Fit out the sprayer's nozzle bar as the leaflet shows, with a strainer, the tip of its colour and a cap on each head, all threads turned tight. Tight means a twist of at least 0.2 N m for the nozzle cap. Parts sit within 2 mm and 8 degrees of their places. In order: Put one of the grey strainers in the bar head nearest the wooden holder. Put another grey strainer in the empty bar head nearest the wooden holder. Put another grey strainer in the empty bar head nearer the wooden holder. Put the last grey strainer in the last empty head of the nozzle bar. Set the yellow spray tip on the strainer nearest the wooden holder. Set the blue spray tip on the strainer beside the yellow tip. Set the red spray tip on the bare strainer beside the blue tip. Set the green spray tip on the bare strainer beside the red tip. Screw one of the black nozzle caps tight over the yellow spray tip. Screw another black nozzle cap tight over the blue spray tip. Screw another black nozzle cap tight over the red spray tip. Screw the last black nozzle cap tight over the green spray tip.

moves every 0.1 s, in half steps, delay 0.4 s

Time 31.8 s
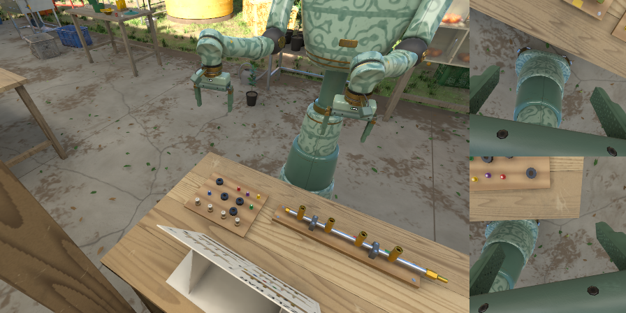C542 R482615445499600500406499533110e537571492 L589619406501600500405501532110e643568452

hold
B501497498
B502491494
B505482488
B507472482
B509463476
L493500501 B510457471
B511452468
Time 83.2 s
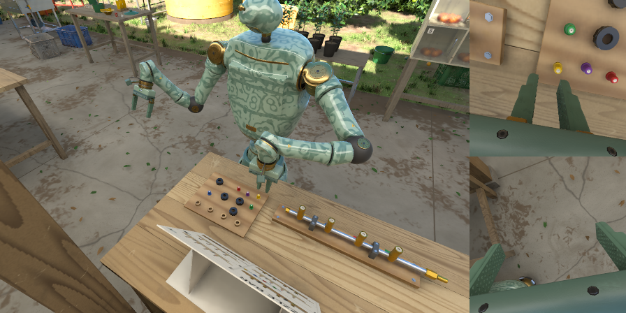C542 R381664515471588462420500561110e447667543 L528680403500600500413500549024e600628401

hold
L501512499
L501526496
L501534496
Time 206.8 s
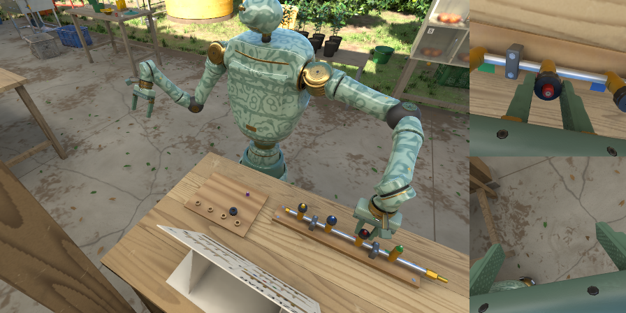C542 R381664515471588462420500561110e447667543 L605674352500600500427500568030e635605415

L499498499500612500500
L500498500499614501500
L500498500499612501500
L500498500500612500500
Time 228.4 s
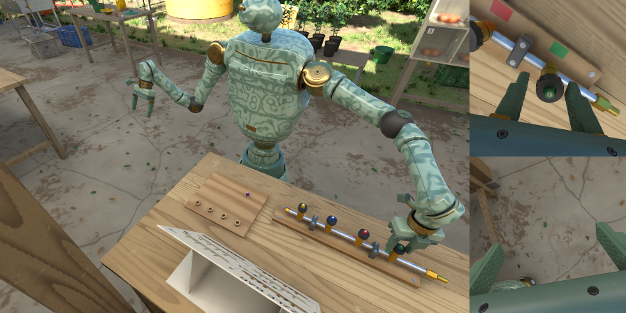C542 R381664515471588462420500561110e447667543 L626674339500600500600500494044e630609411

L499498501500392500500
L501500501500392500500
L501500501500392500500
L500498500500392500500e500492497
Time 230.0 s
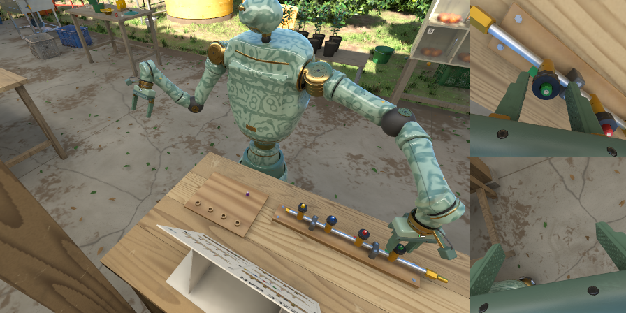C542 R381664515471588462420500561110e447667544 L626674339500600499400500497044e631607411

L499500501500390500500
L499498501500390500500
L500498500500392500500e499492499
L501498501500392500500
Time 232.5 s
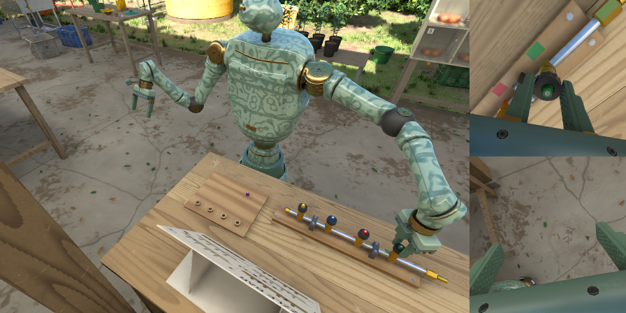C542 R381664515471588462420500561110e447667543 L626674339500600500492500400031e630607410

L500500500500612500500e500494500
L500500500499612501500
L500500500500612500500
L501500501500612500500
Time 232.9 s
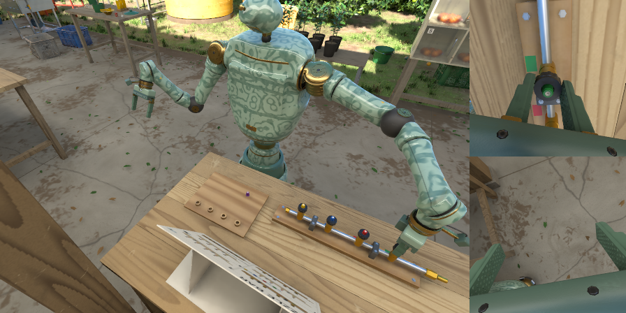C542 R381664515471588462420500561110e447667543 L626674339500600500420500439031e630608410

L501500501500612500500
L501500501500612500500
L500500500500612500500
L500500500500612500500
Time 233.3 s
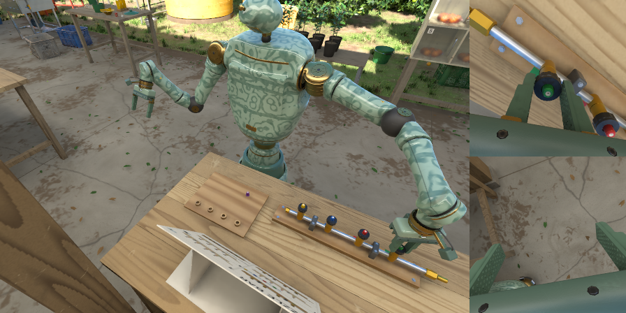C542 R381664515471588462420500561110e447667543 L626674339500600500402500519031e630607410

L500500500500612500500
L501498501500614500500
L501498501500614500500
L501498501500612500500
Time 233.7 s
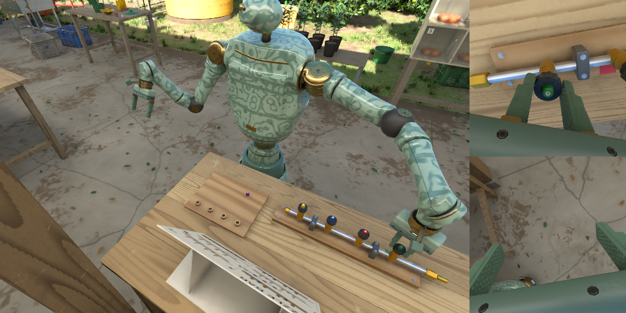C542 R381664515471588462420500561110e447667543 L626674339500600500448500585031e630608410

L501498501500612500500
L501498501500612500500
L501498501500612500500e500496497
L501498501500612500500
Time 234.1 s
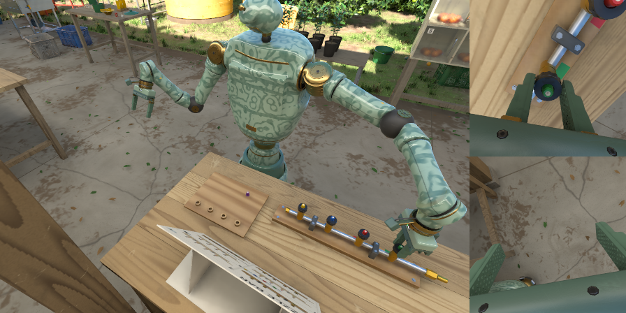C542 R381664515471588462420500561110e447667543 L626674339500600500529500596031e630609411

L501498501500612500500
L501498501500612500500
L501498501500604500500
L501498501500566500500
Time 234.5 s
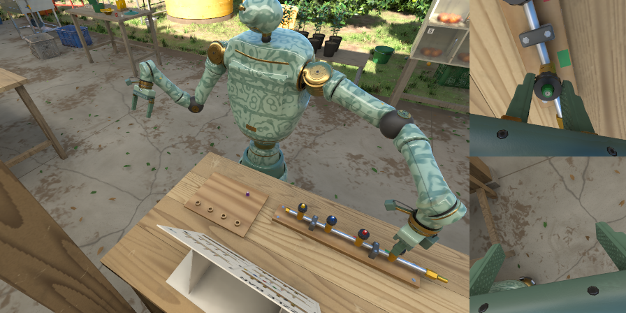C542 R381664515471588462420500561110e447667543 L626674339500600500590500543031e630609411

L501498501500524500500
hold
L501498501500500500500
L501498501500500500513
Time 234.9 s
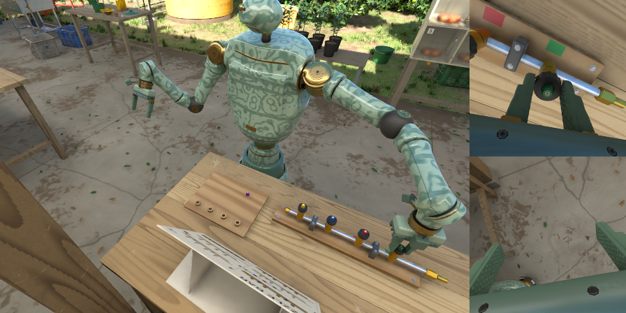C542 R381664515471588462420500561110e447667543 L626674339500600500591500458031e630609411

hold
hold
hold
L500500500500492500500
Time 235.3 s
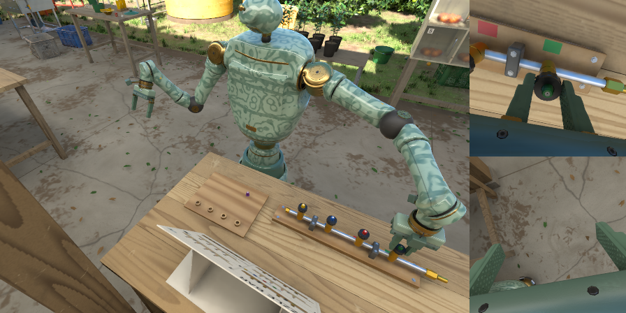C542 R381664515471588462420500561110e447667543 L626674339500600500589500454031e630609411

L500500500500454500500
L499498501500412500500
L499498501500392500500
L500498500500388500500
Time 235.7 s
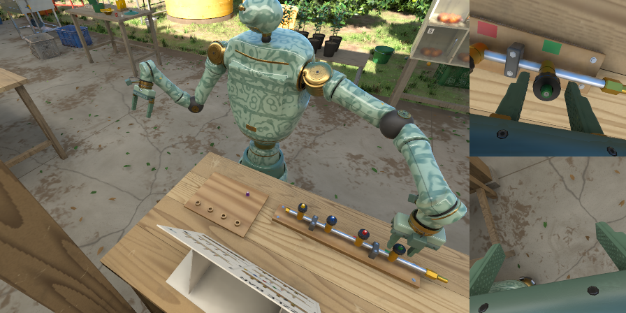C542 R381664515471588462420500561110e447667543 L627674339500600500589500455044e630609411

L500500500500388500500
L500500500500388500500
L500498500500388500500
L500498500500388500500
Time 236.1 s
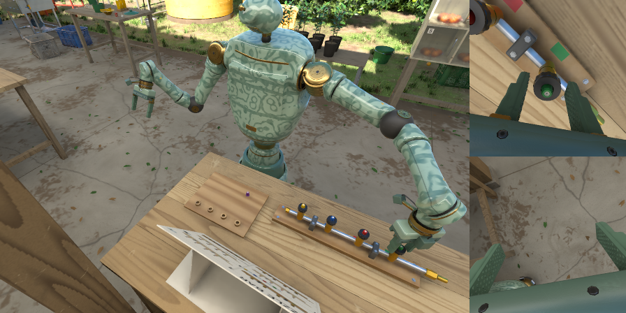C542 R381664515471588462420500561110e447667543 L626674339500600500599500517044e630609411

L499500501500388500500e500492497
L500500503500388500500
L501498501500388500500
L500498500500388500500
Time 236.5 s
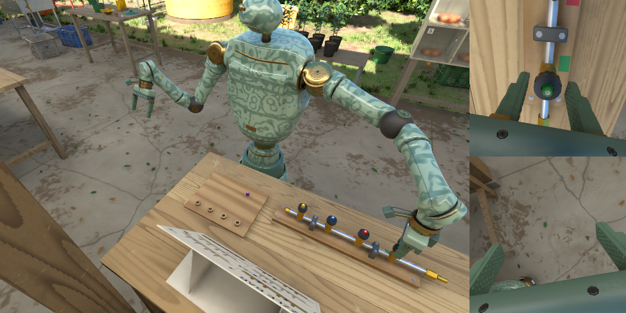C542 R381664515471588462420500561110e447667543 L626674339500600500553500585044e630609411

L499498499500388500500
L500500500501388501500
L501500501501388501500
L499500501500388500500
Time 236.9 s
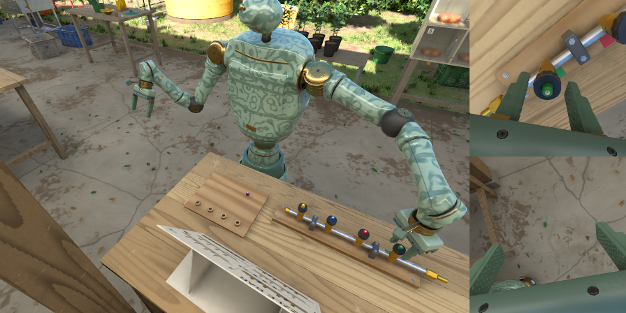C542 R381664515471588462420500561110e447667543 L626674339500600500473500596044e630608411

L499498501500386500500
L500498500500388500500
L501498501500388500500
L500500500500388500500
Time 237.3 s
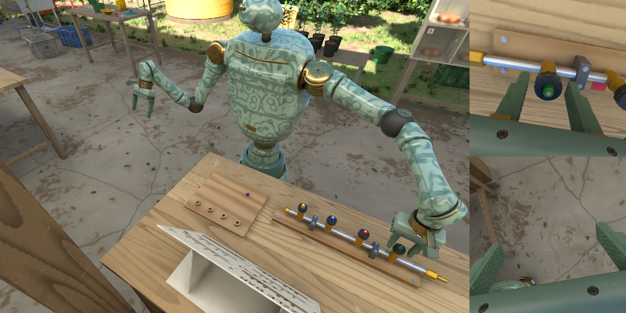C542 R381664515471588462420500561110e447667543 L626674339500600500411500545044e630608410

L500498500500388500500
L500498500500388500500
L501500501500388500500
L501500501500388500500e500492500
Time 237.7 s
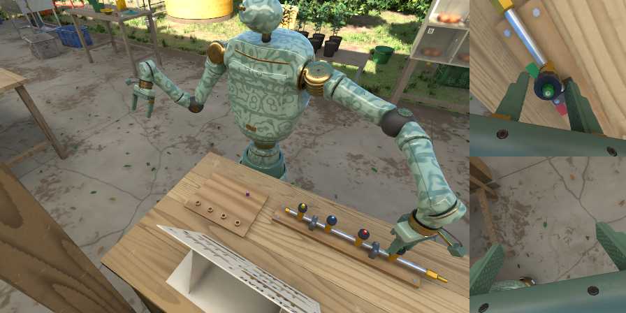C542 R381664515471588462420500561110e447667543 L626674339500600500407500463044e630608411

L500500500500386500500
L500498500500386500500
L499498501500388500500
L500498500500396500500
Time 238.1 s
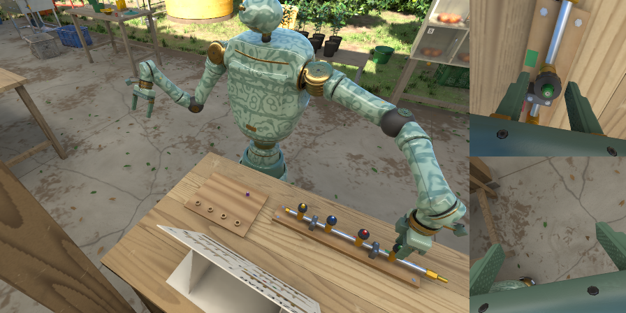C542 R381664515471588462420500561110e447667543 L626674339500600500465500406044e630607410

L501498501500434500500
hold
hold
L500500500
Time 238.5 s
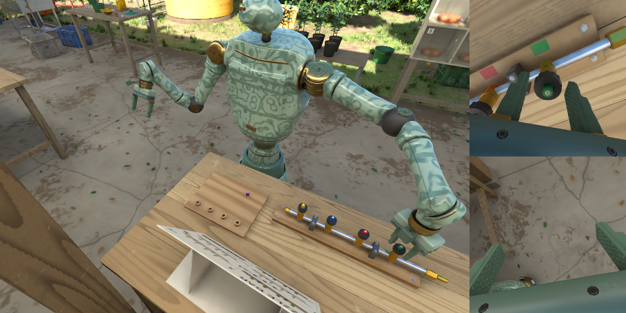C542 R381664515471588462420500561110e447667543 L626674339500600500546500411044e630607410

hold
L500500500500500500481
hold
hold
hold
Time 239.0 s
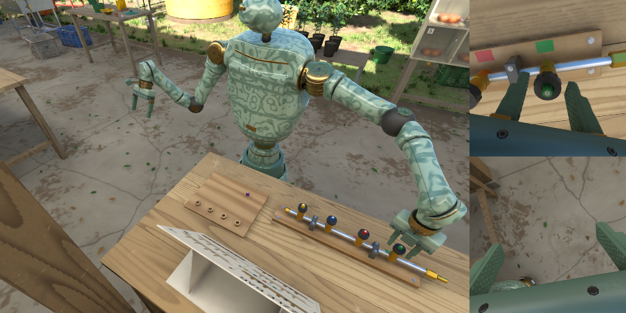C542 R381664515471588462420500561110e447667543 L626674339500600500562500422044e630606410

L500498500500508500494
L500498500500546500500
L500498500499588501500
L501498501499608501500
L501498501500612500500
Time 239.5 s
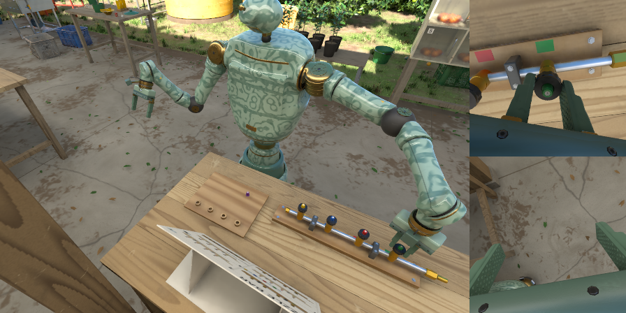C542 R381664515471588462420500561110e447667543 L626674339500600500562500422030e630607410

L500498500500612500500
L500498500500612500500
L500498500500612500500
L500498500500612500500
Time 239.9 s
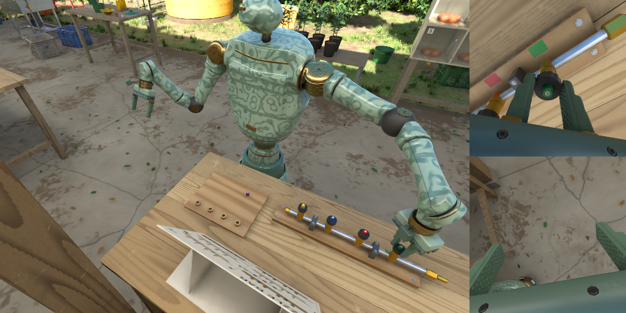C542 R381664515471588462420500561110e447667543 L626674339500600500513500401030e630607410

L500498500500612500500e500494500
L500498500500612500500
L500498500500612500500
L501498501500612500500
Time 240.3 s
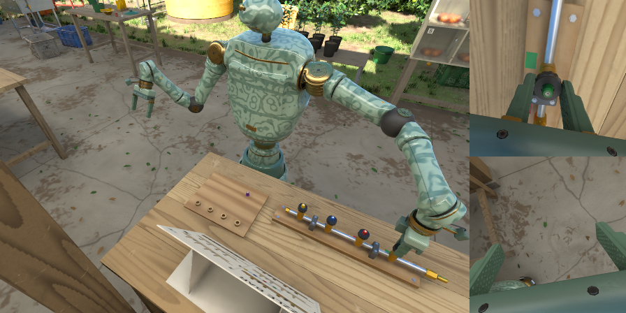C542 R381664515471588462420500561110e447667543 L626674339500600500435500424030e630608410

L501498501500614500500
L500498500500614500500
L500498500501612501500
L500498500501612501500
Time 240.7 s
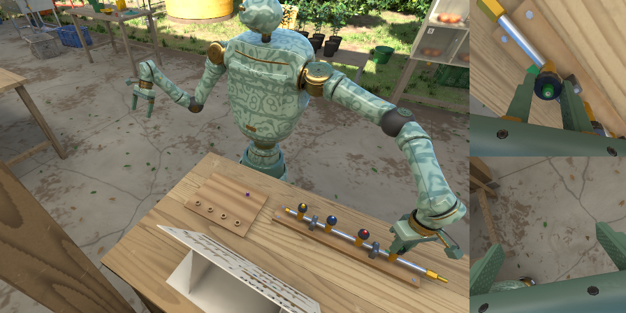C542 R381664515471588462420500561110e447667543 L626674339500600500400500497030e630607410

L500498500500612500500
L500498500500612500500
L501498501501612501500
L501498501501612501500
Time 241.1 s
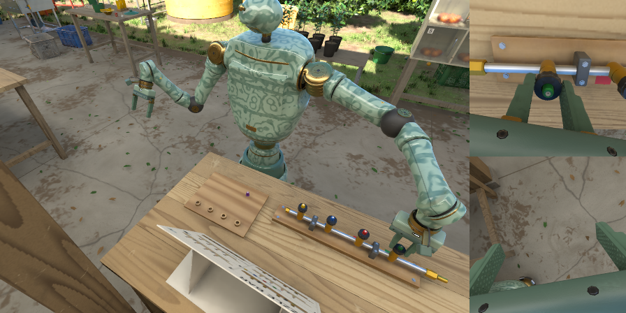C542 R381664515471588462420500561110e447667543 L626674339500600500431500572030e630608410

L501498501500612500500
L501498501500612500500
L500498500500612500500e499494499
L500498500500614500500
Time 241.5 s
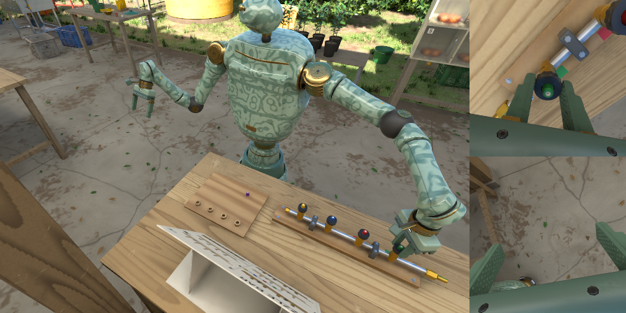C542 R381664515471588462420500561110e447667543 L626674339500600500507500600030e630609410

L501498501500612500500
L501498501499612501500
L501498501499612501500
L501498501500606500500
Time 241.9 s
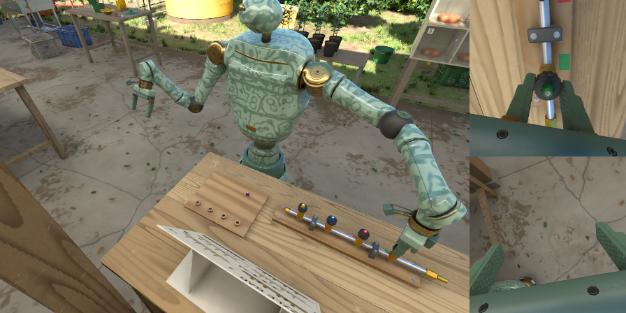C542 R381664515471588462420500561110e447667543 L626674339500600500579499562030e630609410

L501498501500566500500
L501498501500524500500
hold
hold
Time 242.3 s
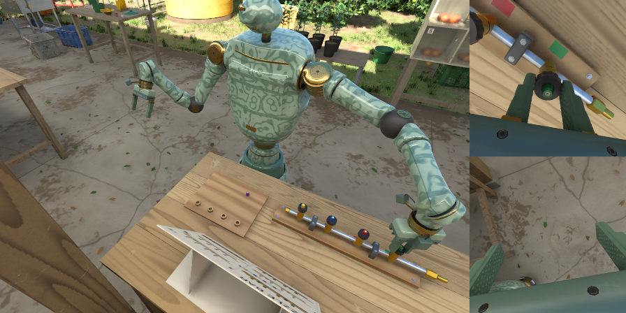C542 R381664515471588462420500561110e447667543 L626674339501600500598499483030e630609411

L501498501500500500514
hold
hold
hold
